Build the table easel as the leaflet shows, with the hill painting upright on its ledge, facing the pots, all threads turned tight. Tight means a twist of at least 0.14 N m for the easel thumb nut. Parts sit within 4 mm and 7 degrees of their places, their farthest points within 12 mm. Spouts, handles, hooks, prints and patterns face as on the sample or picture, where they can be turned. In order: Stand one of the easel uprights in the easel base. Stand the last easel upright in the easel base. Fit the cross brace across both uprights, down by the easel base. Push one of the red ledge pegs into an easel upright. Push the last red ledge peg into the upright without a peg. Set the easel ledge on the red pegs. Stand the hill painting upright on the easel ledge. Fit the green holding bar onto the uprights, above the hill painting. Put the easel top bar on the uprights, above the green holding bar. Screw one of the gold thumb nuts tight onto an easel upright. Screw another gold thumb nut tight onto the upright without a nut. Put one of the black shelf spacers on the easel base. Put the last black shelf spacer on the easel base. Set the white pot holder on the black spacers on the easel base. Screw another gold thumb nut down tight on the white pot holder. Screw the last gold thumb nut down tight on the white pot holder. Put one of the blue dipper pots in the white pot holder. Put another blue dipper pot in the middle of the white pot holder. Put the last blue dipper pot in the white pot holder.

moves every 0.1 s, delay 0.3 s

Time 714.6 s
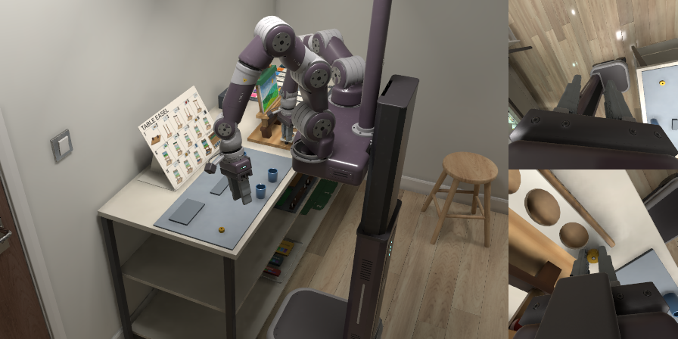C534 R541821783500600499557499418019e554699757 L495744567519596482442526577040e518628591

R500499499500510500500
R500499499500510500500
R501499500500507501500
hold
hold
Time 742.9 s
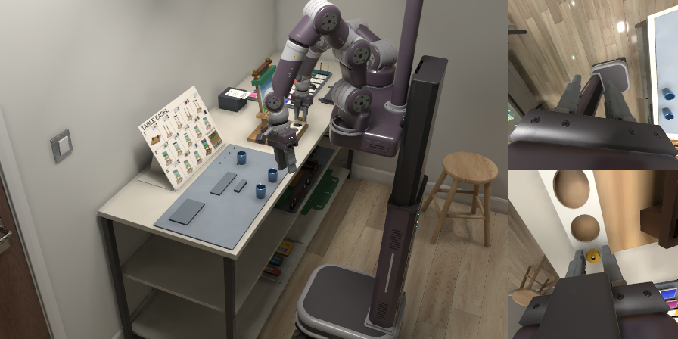C534 R560820826500600500404501528031e581704794 L530744607519596482442526577040e552628631

hold
R501499499
R501500499500500500482
hold
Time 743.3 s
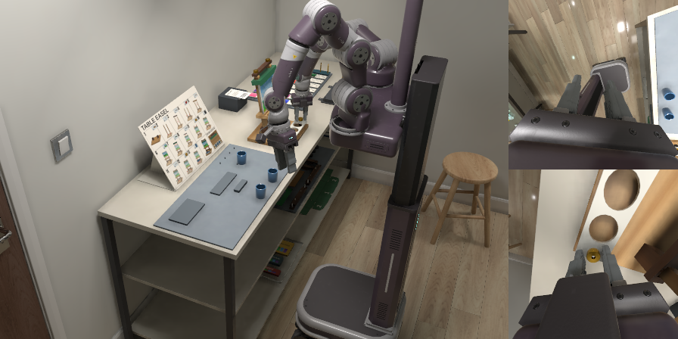C534 R560819826501600500402501482031e580704794 L530744607519596482442526577040e552628631

hold
hold
R501499500500504501500
R501499500500523501500
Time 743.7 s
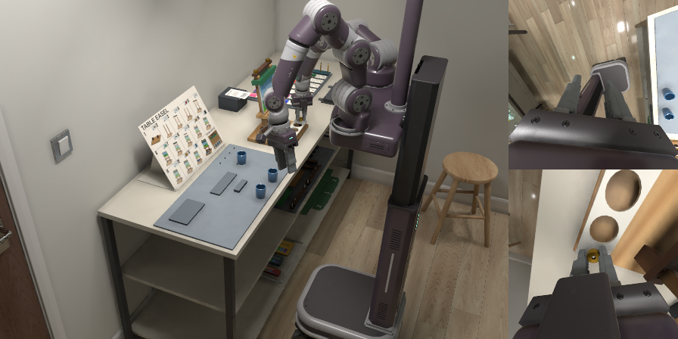C534 R560820826501600500402501482021e580704794 L530744607519596482442526577040e552628631

R501499500500543500500
R501499500500553500500
R500499500500555500500
R500499500500555500500
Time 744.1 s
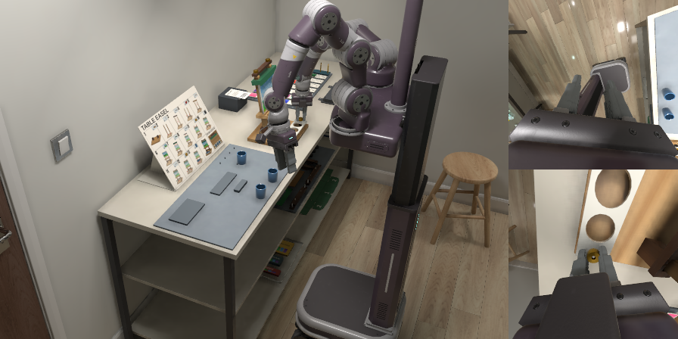C534 R560820826500600499401500515021e581704794 L530744607519596482442526577040e552628631

R501499500500555500500
R501499500500555500500
R501499500500555500500
R501499500500555500500
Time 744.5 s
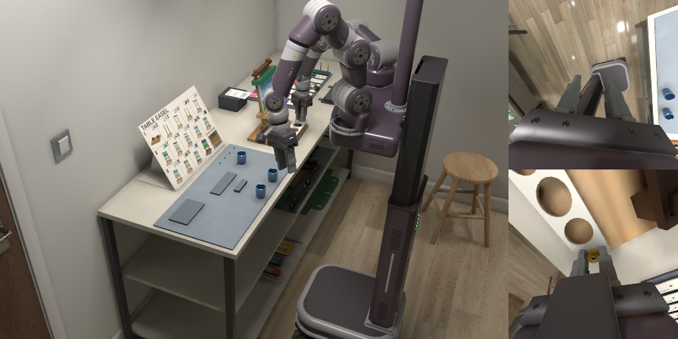C534 R560820826500600500443500582021e581704794 L530744607519596482442526577040e552628631

R501499500500555500500
R501499500500556500500
R500499500500555500500
R500499500500555500500
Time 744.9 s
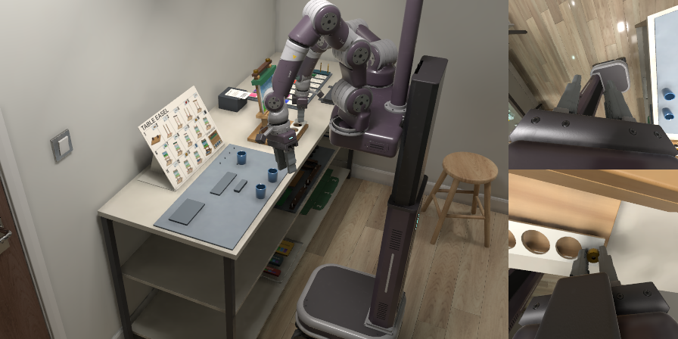C534 R560820826500600500511500599021e581704794 L530744607519596482442526577040e552628631

R501499500500555501500
R501499500500555501500
R501499500500555500500
R501499500500555500500
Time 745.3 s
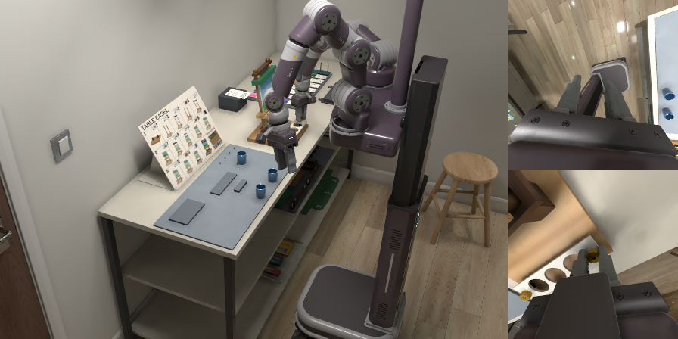C534 R560820826500600500586500551021e580704794 L530744607519596482442526577040e552628631

R501499500500555501500
R501499500500555500500
R501499500500555500500
R500499500500555500500
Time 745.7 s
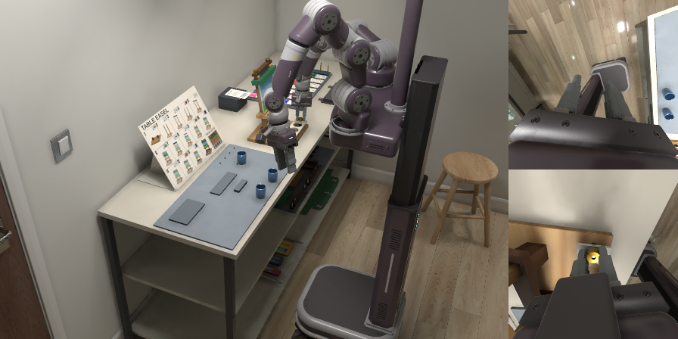C534 R560820826500600500596500472021e581704794 L530744607519596482442526577040e552628631

R500499500500555500500
R501499500500555500500
R501499500500556500500
R501499500501555500500
